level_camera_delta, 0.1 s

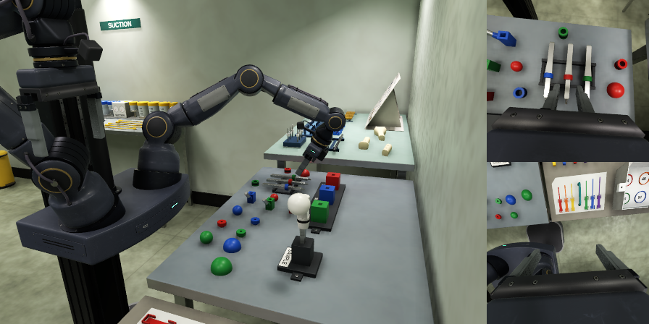R -301 134 568, 0 100 0, -39 0 -92, 110. L 190 424 1166, -47 86 20, 39 0 92, 32. Base. Camera 1294, -1 31 95, 100 4 0

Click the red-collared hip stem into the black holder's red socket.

L499506500 B500500500
